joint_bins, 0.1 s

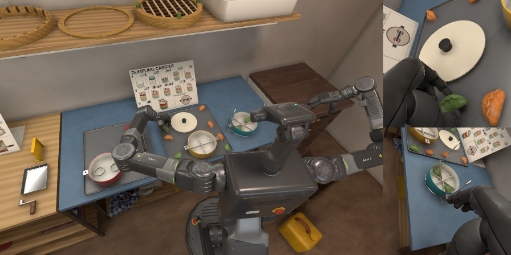R joints 122 85 -94 89 126 -96 -57, 371 -445 272, 0 0 -100, 34 94 0, 96, tips 15 -12 123, 21 106 124, 4 106 125, -13 107 122, -28 104 102. L joints 73 68 -77 83 113 -56 -44, 500 365 33, -8 -7 -99, -66 75 0, 12, tips 16 -27 125, 15 -66 126, 7 -43 71, -10 -41 63, -21 -39 57. Torso joints 261. Base. Camera -262 324 985, 62 -10 -78, -9 -99 5

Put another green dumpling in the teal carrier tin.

128 128 128 128 128 128 128 255 128 128 128 128 128 128 128 128 128 128 128 128 128 128 128 134 128 129 137 121 126 144 0 128 128 128 128 128 128 128 128 128 128 128 128 128 128 128 128 128 128 128
